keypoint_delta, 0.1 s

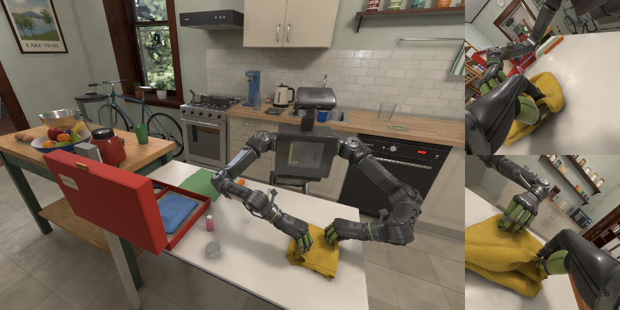R 253 610 508, 36 91 -21, 80 -42 -44, 0, tips 15 39 125, 21 54 127, 2 54 127, -13 48 122, -28 49 109. L 384 644 571, -33 93 18, 81 38 -45, 3, tips 15 -35 124, 21 -52 126, 6 -52 126, -13 -45 120, -28 -49 109. Base. Camera 1469, 0 45 89, 100 -1 0

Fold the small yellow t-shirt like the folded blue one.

R496508502504498498504498499t508548471i497470485m503484491r500500500l500500500 L500500500496499502503503498t506458476i496528484m498514492r501503498l500499500 B500500500
